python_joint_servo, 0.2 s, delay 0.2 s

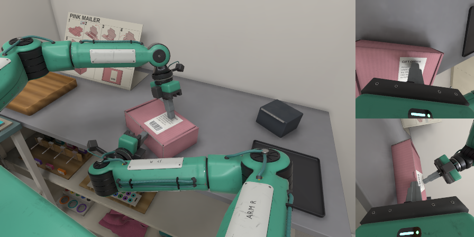R joints 79 1 -109 112 -5 -101 20, 532 139 919, 97 19 -17, 18 -6 98, 0. L joints 93 33 -93 83 109 -78 29, 655 113 938, -10 -32 -94, -31 -89 34, 0. Torso joints 566. Base. Camera 99 -220 1423, 69 38 -61, 51 -86 4
right.servo_j([1.378, 0.010, -1.894, 1.951, -0.089, -1.766, 0.358])
right.gripper.move(0.000)
left.servo_j([1.619, 0.571, -1.618, 1.442, 1.903, -1.368, 0.503])
left.gripper.move(0.000)
torso.move(0.566)
base.move(0.000, 0.000, 0.000)

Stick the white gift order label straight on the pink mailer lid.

right.servo_j([1.381, 0.010, -1.900, 1.946, -0.082, -1.762, 0.365])
left.servo_j([1.637, 0.644, -1.658, 1.576, 1.910, -1.333, 0.552])
torso.move(0.567)
